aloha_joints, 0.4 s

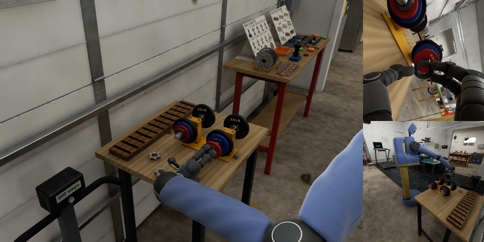R joints 69 -7 105 95 41 59 -5, 316 -748 99, -94 -33 -8, -21 38 90, 35, tips 0 -31 159, 15 26 160, -15 27 160. Torso joints 740. Base. Camera 985 -24 831, -52 -69 -50, -80 60 1
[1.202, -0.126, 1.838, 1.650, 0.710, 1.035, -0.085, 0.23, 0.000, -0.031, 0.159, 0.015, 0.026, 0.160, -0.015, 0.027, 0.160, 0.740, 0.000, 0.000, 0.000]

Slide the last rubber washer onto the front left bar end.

[1.149, -0.124, 1.817, 1.646, 0.700, 1.062, -0.110, 0.14, 0.000, -0.026, 0.157, 0.015, 0.022, 0.158, -0.015, 0.022, 0.158, 0.740, 0.000, 0.000, 0.000]
